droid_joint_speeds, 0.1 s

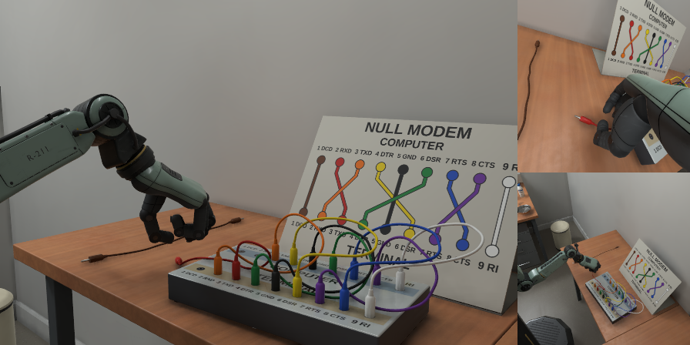R joints 47 4 107 -17 -77 41, 419 -409 50, 16 1 -99, 7 -100 0, 7, tips 22 38 129, 24 75 131, 8 52 89, -13 48 80. Torso joints 695. Base. Camera -465 -399 326, 97 -17 -17, -17 -99 0

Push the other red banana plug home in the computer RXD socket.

[-0.08, 0.05, -0.34, -0.01, 0.27, 0.09, 0.94, 0.000, 0.000, 0.000, 0.000, 0.000, 0.000, 0.000, 0.000, 0.000, 0.000, 0.000, 0.000, -0.001, 0.000, 0.000, 0.00]
